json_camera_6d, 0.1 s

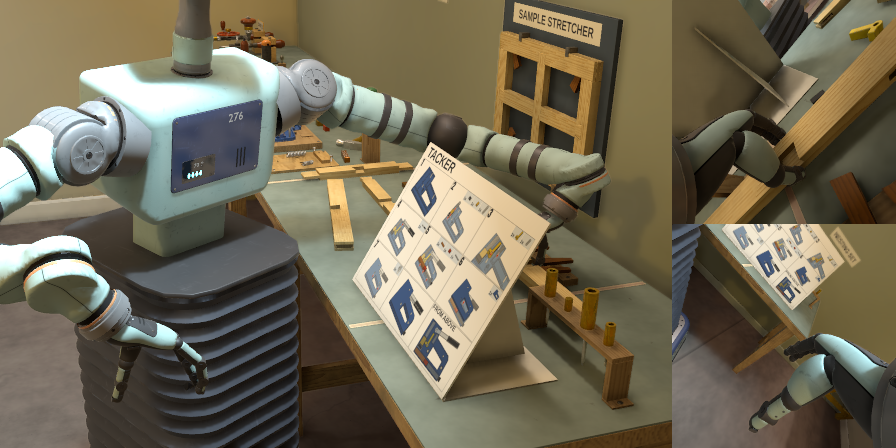R -222 205 1026, 0 93 37, 96 -11 26, 81, tips 13 -10 103, 18 89 104, 3 90 105. L 353 81 1536, 0 93 37, 96 -10 24, 35, tips 13 -15 104, 17 -62 105, 3 -63 105. Base. Camera 693, 0 -93 -37
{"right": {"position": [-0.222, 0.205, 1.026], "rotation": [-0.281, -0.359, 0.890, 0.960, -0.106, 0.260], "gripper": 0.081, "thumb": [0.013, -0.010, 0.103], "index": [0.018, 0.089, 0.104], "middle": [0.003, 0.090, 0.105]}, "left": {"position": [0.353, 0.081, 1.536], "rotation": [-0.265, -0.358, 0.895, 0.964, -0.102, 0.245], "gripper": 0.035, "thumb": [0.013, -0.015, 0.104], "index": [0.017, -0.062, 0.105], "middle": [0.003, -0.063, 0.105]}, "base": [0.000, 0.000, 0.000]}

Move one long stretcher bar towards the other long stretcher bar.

{"right": {"position": [-0.222, 0.206, 1.026], "rotation": [-0.281, -0.359, 0.890, 0.960, -0.107, 0.260], "gripper": 0.081, "thumb": [0.013, -0.010, 0.103], "index": [0.018, 0.089, 0.104], "middle": [0.003, 0.090, 0.105]}, "left": {"position": [0.353, 0.063, 1.529], "rotation": [-0.264, -0.358, 0.896, 0.964, -0.099, 0.245], "gripper": 0.020, "thumb": [0.014, -0.034, 0.100], "index": [0.017, -0.050, 0.102], "middle": [0.003, -0.057, 0.104]}, "base": [0.000, 0.000, 0.000]}
